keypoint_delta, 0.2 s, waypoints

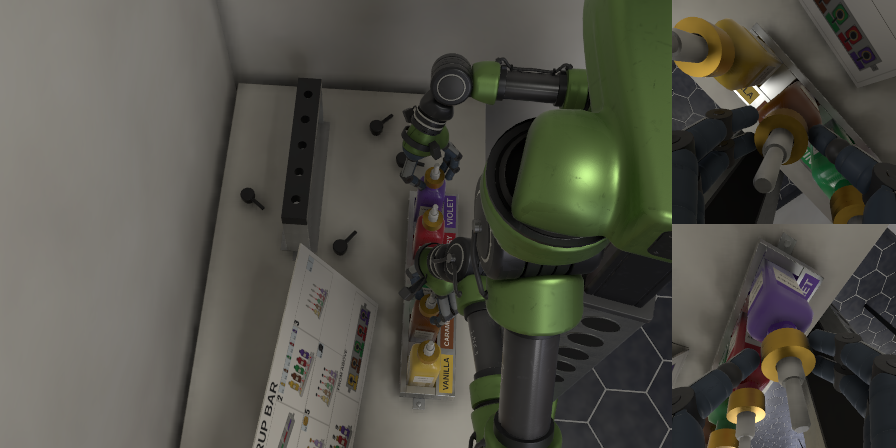R 171 1356 718, 22 96 -19, 87 -10 47, 38, tips 0 -28 145, 12 27 146, -12 28 147. L 151 1359 456, -3 98 -21, -59 15 79, 38, tips 0 28 145, 12 -28 146, -12 -27 146. Base. Camera 1548, -1 91 41, 100 1 0

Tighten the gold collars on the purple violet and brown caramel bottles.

R491500483534500506498498557t500500500i500502500m500502500 L485500499503501480548500522t500499500i500499500m500499500 B500500500
